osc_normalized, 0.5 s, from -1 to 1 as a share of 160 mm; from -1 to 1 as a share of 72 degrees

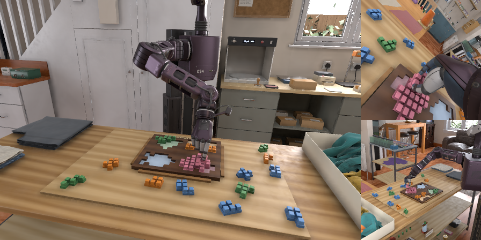R 560 -243 81, -1 0 -100, 81 -59 -1, 16, tips 13 19 104, 13 57 105, 6 38 53, -9 35 47, -18 35 43. Base. Camera 1087 -582 444, -85 39 -36, 41 91 3

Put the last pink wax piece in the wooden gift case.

[0.012, 0.153, -0.112, 0.001, -0.003, 0.014, 0.98, 0.000, 0.000, 0.000, 0.000, 0.000, 0.000, 0.000, 0.000, 0.000, 0.000, 0.000, 0.000, 0.000, 0.000, 0.000, 0.000, 0.000, 0.000]
